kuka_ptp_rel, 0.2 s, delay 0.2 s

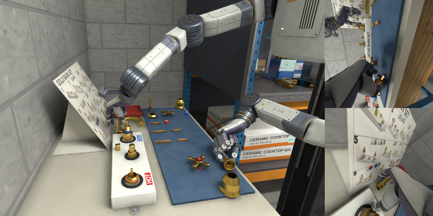R joints 74 4 -116 41 61 -71 115, 695 -156 69, 0 0 -100, 50 -87 0, 71, tips 8 6 124, 23 92 125, 6 92 125, -9 40 66, -21 40 60. L joints 14 13 -81 100 -38 -106 42, 346 68 26, 18 70 -69, -97 25 0, 6, tips 15 -33 124, 15 -63 125, 7 -45 63, -10 -43 56, -22 -42 51. Torso joints 899. Base. Camera 679 586 416, -20 -92 -35, -98 21 2

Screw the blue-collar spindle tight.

R: PTP_REL {A1 -0.69, A2 -2.86, A3 0.68, A4 -2.96, A5 -0.14, A6 -0.67, A7 -0.46}
R: GRIP(54.5)
R: SET_thumb({thumb_x 0.4, thumb_y 4.9, thumb_z -0.3})
R: SET_index({index_x 0.0, index_y -2.4, index_z 0.0})
R: SET_middle({middle_x 0.0, middle_y -3.6, middle_z 0.0})
R: SET_ring({ring_x 0.3, ring_y 0.0, ring_z -1.8})
R: SET_little({little_x -0.1, little_y 0.0, little_z -1.0})
L: PTP_REL {A1 -0.04, A2 -0.02, A3 -0.08, A4 0.06, A5 -0.11, A6 -0.10, A7 0.01}
L: GRIP(0.0)
